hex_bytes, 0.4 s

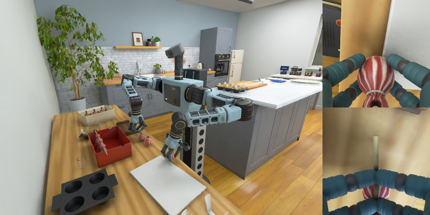R -167 490 933, 2 100 -2, 70 0 71, 0, tips 19 -6 109, 19 6 109, -19 6 109, -19 -6 109. L 36 500 694, -18 97 18, -70 0 -71, 24, tips 19 20 130, 19 -21 130, -19 -21 131, -19 20 131. Base. Camera 540, -1 32 95, 100 2 0

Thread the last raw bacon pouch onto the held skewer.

800800800800800800FFF8008008008008008008008008008008008007616E98AA80A7FD81DEBA800800800800800800800800800800800800800800800
